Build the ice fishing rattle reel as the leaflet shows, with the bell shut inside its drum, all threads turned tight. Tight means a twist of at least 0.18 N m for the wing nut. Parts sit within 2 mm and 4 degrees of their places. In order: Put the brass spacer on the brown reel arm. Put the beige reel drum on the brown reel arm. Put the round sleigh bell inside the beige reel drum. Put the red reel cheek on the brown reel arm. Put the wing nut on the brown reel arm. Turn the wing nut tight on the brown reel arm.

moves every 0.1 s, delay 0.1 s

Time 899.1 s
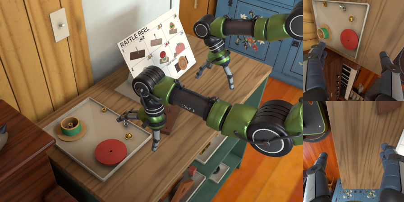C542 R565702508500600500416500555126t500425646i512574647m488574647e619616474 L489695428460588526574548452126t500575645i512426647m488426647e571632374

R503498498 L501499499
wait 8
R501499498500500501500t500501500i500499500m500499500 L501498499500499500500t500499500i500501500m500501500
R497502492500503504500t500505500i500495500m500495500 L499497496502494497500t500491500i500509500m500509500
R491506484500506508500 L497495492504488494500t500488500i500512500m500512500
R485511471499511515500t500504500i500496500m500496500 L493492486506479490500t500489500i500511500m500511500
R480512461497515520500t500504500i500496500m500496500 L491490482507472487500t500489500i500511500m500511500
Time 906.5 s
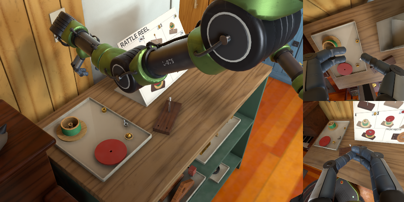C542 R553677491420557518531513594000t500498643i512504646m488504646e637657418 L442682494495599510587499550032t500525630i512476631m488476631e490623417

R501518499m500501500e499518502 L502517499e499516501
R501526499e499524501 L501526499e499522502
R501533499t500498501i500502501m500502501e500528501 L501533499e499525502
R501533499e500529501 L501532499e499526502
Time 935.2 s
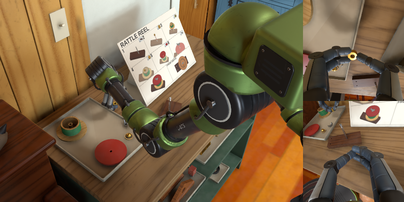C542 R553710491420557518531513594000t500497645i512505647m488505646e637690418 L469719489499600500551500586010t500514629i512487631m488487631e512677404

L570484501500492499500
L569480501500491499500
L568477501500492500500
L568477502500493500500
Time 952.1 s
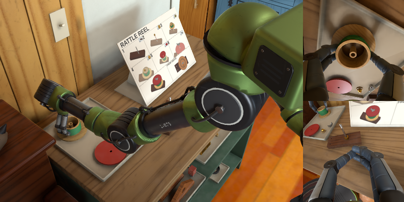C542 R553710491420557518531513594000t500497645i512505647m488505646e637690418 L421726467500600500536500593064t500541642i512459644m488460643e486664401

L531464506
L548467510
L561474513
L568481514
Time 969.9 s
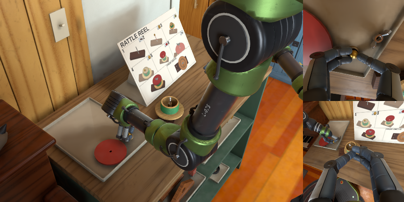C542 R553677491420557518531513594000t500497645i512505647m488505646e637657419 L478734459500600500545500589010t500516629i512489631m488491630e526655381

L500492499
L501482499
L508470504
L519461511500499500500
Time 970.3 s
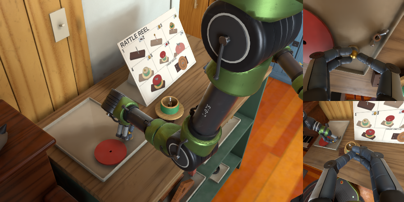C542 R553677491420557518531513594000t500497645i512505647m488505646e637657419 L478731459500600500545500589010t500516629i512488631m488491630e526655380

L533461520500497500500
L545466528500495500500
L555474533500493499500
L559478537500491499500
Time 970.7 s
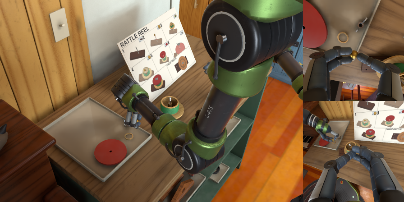C542 R553677491420557518531513594000t500497645i512505647m488505646e637657419 L491718467500600500541500591010t500516629i512489631m488491630e531656379

L560477537500490499500
L559473536500490500500
L557472535501492500500
L555474534501493500500
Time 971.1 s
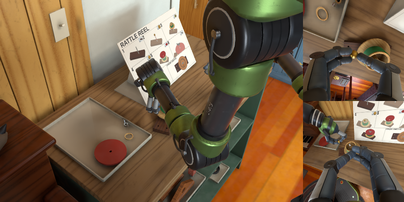C542 R553677491420557518531513594000t500497645i512505647m488505646e637657419 L507712478500600499532501595010t500516629i512489631m488491630e533656380

L547483529501495499500
L537494523500496499500
L523500515
L512502507
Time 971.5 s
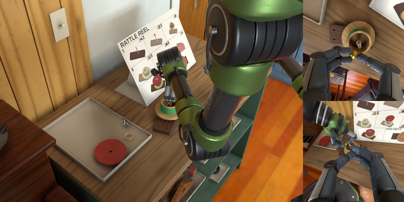C542 R554677491420557518531513594000t500497645i512505647m488505646e637657419 L522707488500600499526501596010t500516629i512489631m488491630e535655386

hold
L501500499501500500500
hold
hold
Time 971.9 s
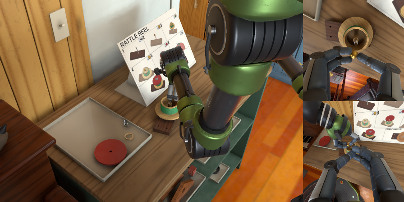C542 R553677491420557518531513594000t500497645i512505647m488505646e637657419 L523708488501600500526500597010t500516629i512489631m488491630e536655387

hold
hold
L500508498
L499517496
L499524495
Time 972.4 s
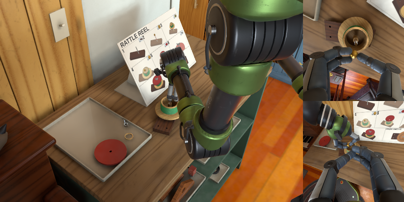C542 R553677491420557518531513594000t500497645i512505647m488505646e637657419 L523709488500600500526500597010t500516629i512489631m488491630e536655386

L499524496
L500517498
hold
hold
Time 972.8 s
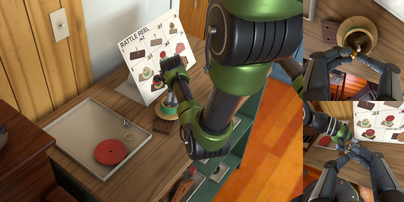C542 R553677491420557518531513594000t500497645i512505647m488505646e637657419 L523716487500600500526500597010t500516629i512489631m488491630e536655386

hold
hold
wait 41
Lt500498500
L500497499t500499500i500502499
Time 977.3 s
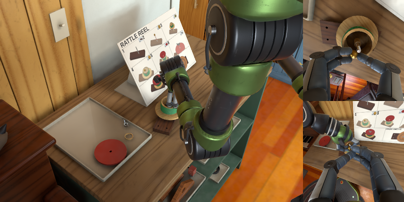C542 R553677491420557518531513594000t500497645i512505647m488505646e637657419 L523716487500600500526500597010t500516629i512489631m488491630e536655386

L500486499t500501500i500499500m500499500
L498475497t500502500i500498500m500498500
L487468490t500503500i500497500m500496500
L474469482t500504500i500495500m500494500
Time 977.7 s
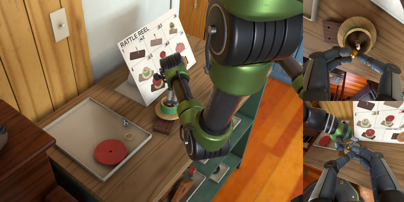C542 R553677491420557518531513594000t500497645i512505647m488505646e637657419 L522710487500600500526500596013t500518629i512487631m488489630e536655385

L459481473t500512500i500486500m500484500
L449494466500500501500t500520508i500479504m500477505
L444507461t500524516i500474516m500473516
L443513458t500525514i500472515m500472515
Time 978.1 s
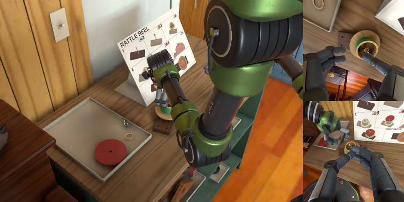C542 R553677491420557518531513594000t500497645i512505647m488505646e637657419 L508707477500600500526500597054t500538638i512467637m488466637e534656380

L445516455t500527508i500474509m500474509
L447517453t500527502i500474502m500474502
L449515451t500521500i500482501m500481501
L449513450i500487501m500488501
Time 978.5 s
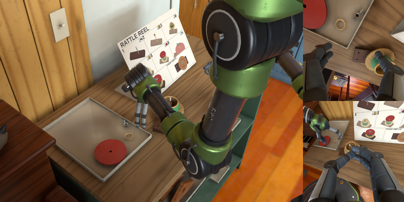C542 R553677491420557518531513594000t500497645i512505647m488505646e637657419 L490712463500600500526500597119t500570646i512434647m488434647e534657374

L448510450t500505500i500492500m500492500
L448510451
L449513453
L453516456
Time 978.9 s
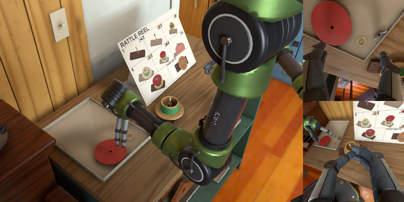C542 R553677491420557518531513594000t500497645i512505647m488505646e637657419 L474716447500600501526499596126t500575646i512426647m488426647e533657371

L462520465
L474521475
L486516486
L494509494
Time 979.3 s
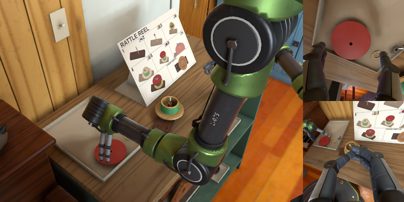C542 R553677491420557518531513594000t500497645i512505647m488505646e637657419 L463722438500600500526499596126t500575646i512426647m488426647e530657372

hold
hold
L501500499
hold
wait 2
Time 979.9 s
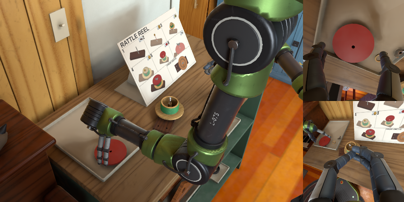C542 R553677491420557518531513594000t500497645i512505647m488505646e637657419 L463723438500600500526500597126t500575646i512426647m488426647e529657372

hold
L500507499
L499515499
L499520499
L500519499
L500513499500500500500
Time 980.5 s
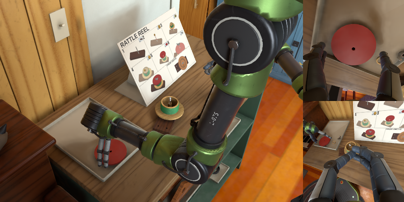C542 R553677491420557518531513594000t500497645i512505647m488505646e637657419 L463727437500600500526500597126t500575646i512426647m488426647e529656372

hold
hold
hold
L501499500
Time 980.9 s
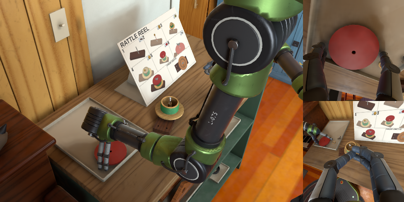C542 R553677491420557518531513594000t500497645i512505647m488505646e637657419 L462730437500600500526500597126t500575646i512426647m488426647e528656373

hold
hold
hold
L501499500
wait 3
Lt500499500i500501500m500501500
Lt500495500i500505500m500505500
Lm500505500
Lt500496500m500504500
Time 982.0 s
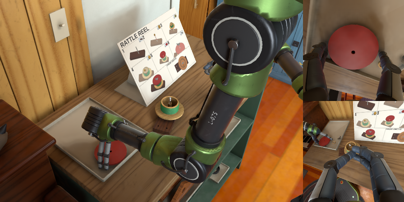C542 R553677491420557518531513594000t500497645i512505647m488505646e637657419 L462730438500600500526500597126t500572646i512429647m488429647e528656373

Lt500496500i500503500m500504500
Lt500496500i500504500m500504500
Lt500496500m500504500
Lt500496499i500503499m500504499
Lt500501500i500503500m500499500
Li500504500
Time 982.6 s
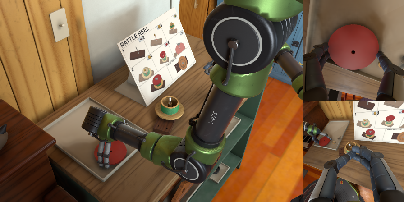C542 R553677491420557518531513594000t500497645i512505647m488505646e637657419 L462730438500600500526500597114t500566645i512435647m488435646e528656373

Lt500495501i500501500m500503501
Lt500489502i500505501m500508501
Lt500485502i500508502m500511502
Li500511502m500511502
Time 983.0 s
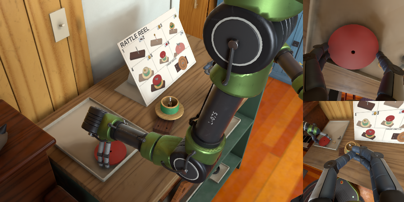C542 R553677491420557518531513594000t500497645i512505647m488505646e637657419 L462730438500600500526500597112t500565646i512436647m488435647e528656373

hold
Lt500489502
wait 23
L501489499
L503478501
L511467509
